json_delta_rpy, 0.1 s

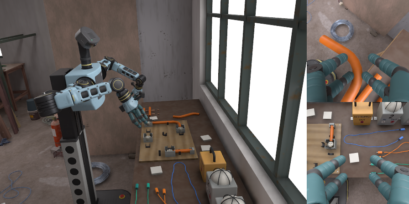R 388 -384 320, 49 1 -87, 0 -100 0, 42, tips 19 -29 131, 19 29 131, -19 29 131, -19 -28 131. L 273 512 115, -33 38 -87, 76 65 0, 35, tips 19 25 131, 19 -26 131, -19 -15 129, -19 15 129. Base. Camera 469 -1490 832, -2 94 -35, 100 0 -6

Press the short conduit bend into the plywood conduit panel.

{"right": {"grip": 0.38}}
